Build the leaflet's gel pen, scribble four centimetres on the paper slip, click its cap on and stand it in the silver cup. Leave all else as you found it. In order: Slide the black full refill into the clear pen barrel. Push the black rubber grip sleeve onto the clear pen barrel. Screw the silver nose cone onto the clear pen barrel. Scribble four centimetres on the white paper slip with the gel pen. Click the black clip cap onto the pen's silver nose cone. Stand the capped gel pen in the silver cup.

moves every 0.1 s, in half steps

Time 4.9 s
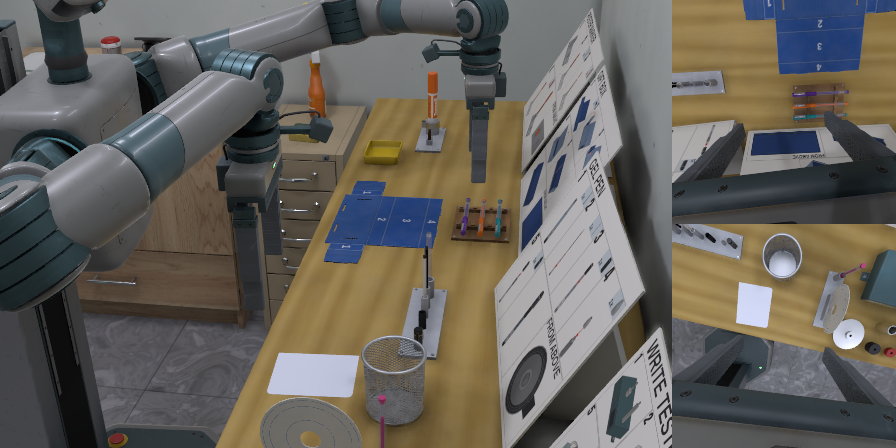C527 R469649509500600500490500401128e419597442 L555663627500600500510500599128e499608690

R499498503 L498498501
B496496500
B488487501
L494496500 B477475503
B469466504
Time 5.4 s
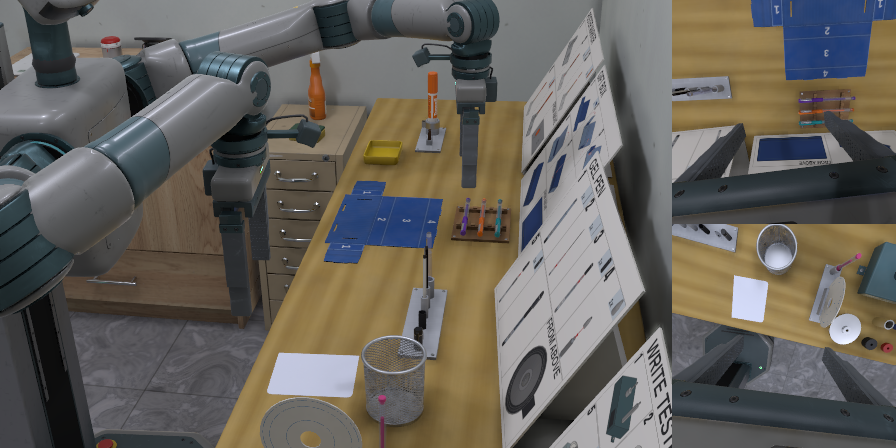C527 R463649505499600500490500400128e414597438 L548664622499600500510500600128e493608686

B466464503
L497496497 B471469502
R503500503 B480479502
B492491501
hold
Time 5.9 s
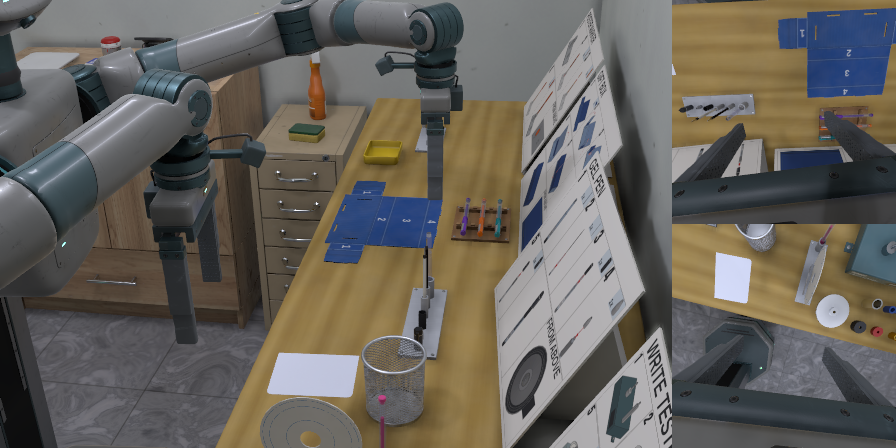C527 R450649493500600500491500400128e402597426 L535663612500600500509500600128e478609675

hold
hold
hold
hold
hold
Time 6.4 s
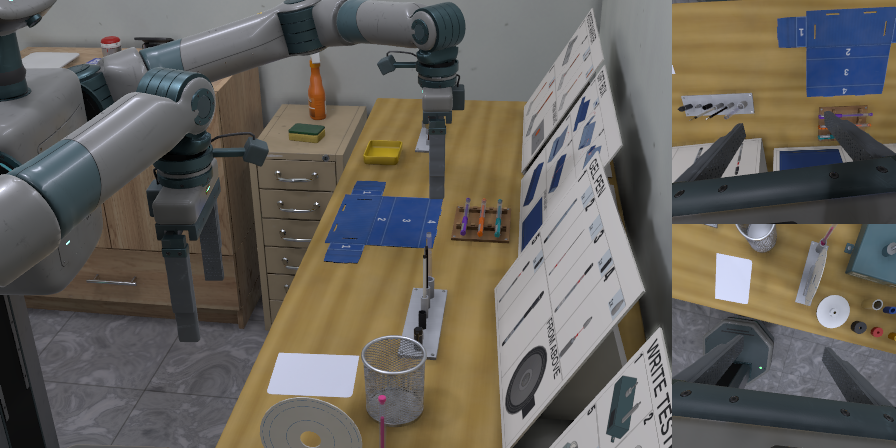C527 R450649493500600500491500400128e402597426 L535663612500600500509500600128e479608675

hold
hold
hold
hold
R513500519500496500495 L497496503505514496497
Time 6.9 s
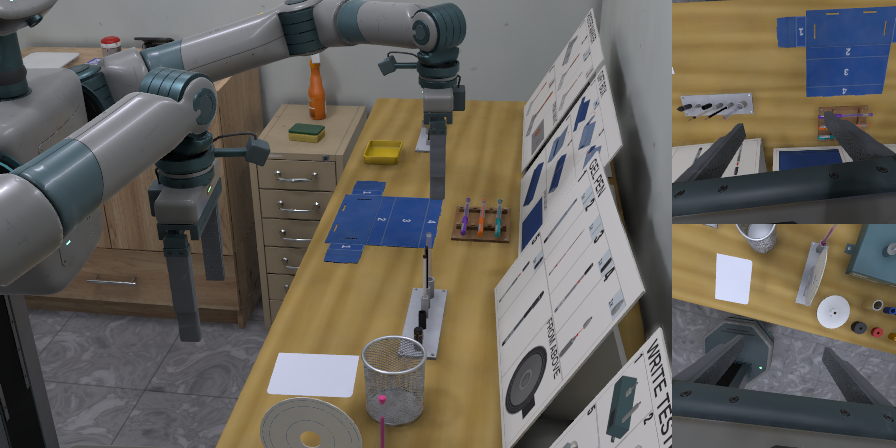C527 R451649494500600500491500400128e402597426 L535663612500600500510500600128e479608675

R532504538500492500484 L499496504512530492490
R558508567500484500500 L501496508521554487500
R578510588500480500488e604466564 L503494509528572482493
R594510604499476498500e620464582 L503492509535584478500
R601512612499474498488e627470595 L503490509536592475493
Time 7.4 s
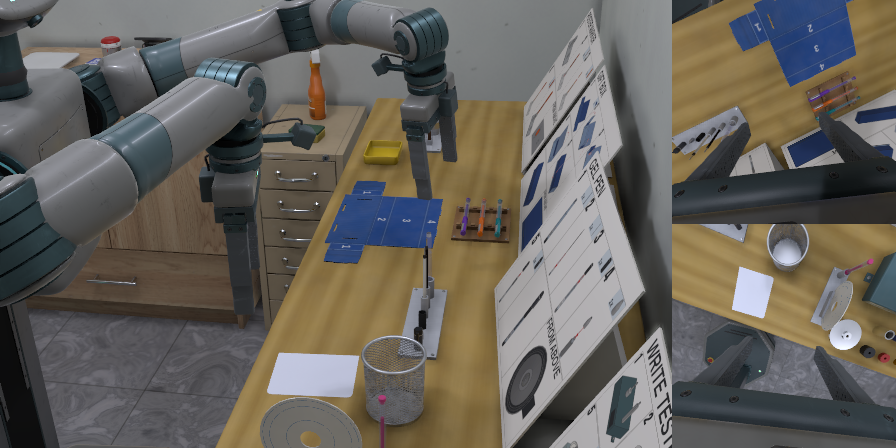C527 R465651509499600500503500400088e418591436 L536663613515598515550480584104e479606674

R603514618499472498500e624478600 L504488507538594475500
R605514619501472497488e620488605 L504488505538596475493
R605514619501472497500e613496610 L505488503539596477500
R607514618501472497488e606502614 L504486501539596477492
R605514619501472497500e599506621 L503486497539596477500
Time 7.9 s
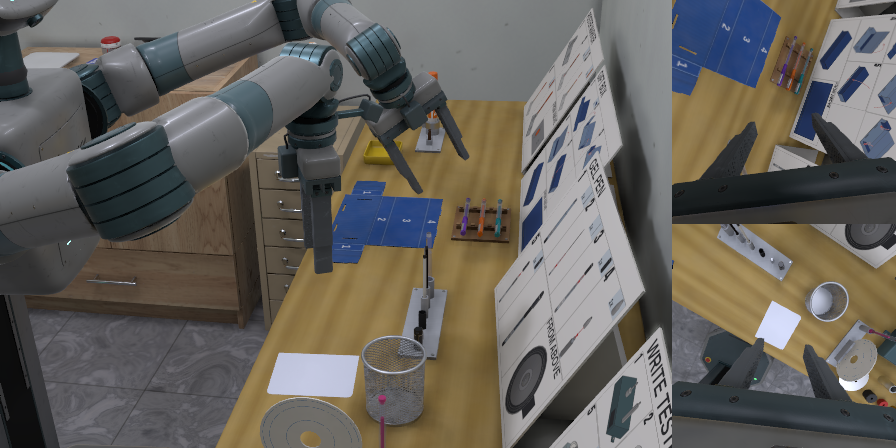C527 R488654533499600500523500403064e443588458 L537660614545587520584451524089e476602679

R605514619501474497488 L503488495538594475494
R605514617501474497500 L499494492540592468500e475498553
R606514616501472497488 L497502486540588461493
R606514614501472497500 L491514480541582453500
R606514614501472497490 L487522475540576444494
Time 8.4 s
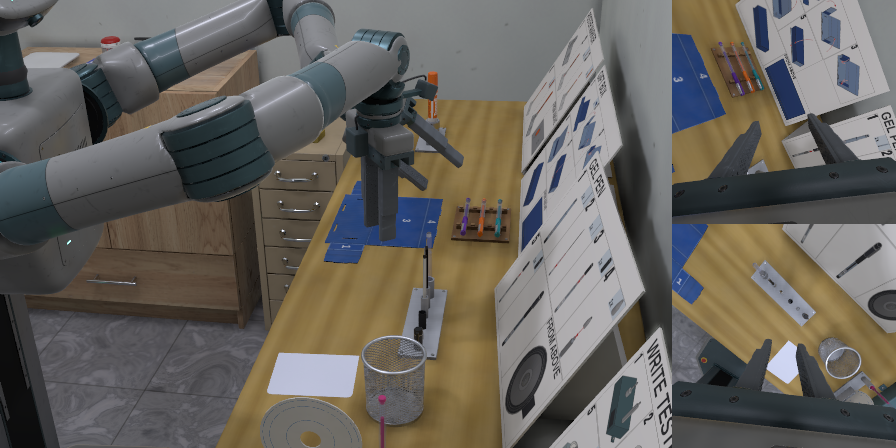C527 R510657557499600500542501409030e461591485 L538661612575566504561434456070e471602690

R599514608501474496500 L482530470538574439500
R590512599501476496496 L478530465537574435494
R570510576499482496500 L475528462539576434500
R549504553499488496500 L472528461539576434494e472578560
R529502528e509508552 L468528460539576434500e462574563
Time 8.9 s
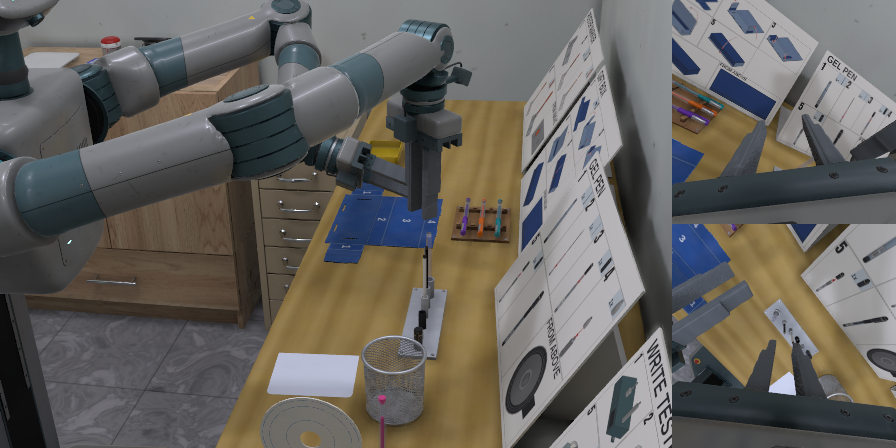C527 R526660575499600499555500416026e470597511 L534668605591529471495439421058e467615701

R512500511501496497500e504502524 L466530461538574432493e456574565
L461532460538576432500e450590572
Re501504504 L459536461537574435495e436610574
L459536467537568439500e439602565
L464534474532562445500e443598551
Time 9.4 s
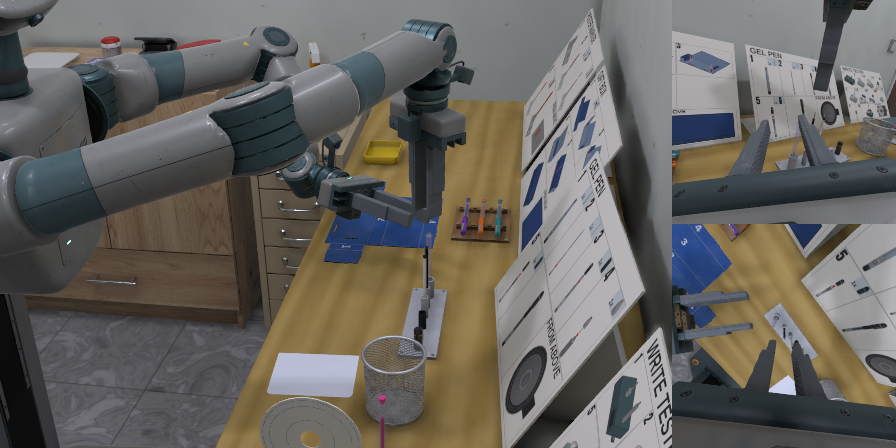C527 R527660576500600500556500417026e470597513 L526674597572503431434477429046e457634716

L470530480527550455500e456578534
L479526488523538467500
L489516493514524478500
L494506496507512489497
L497502497503506495497
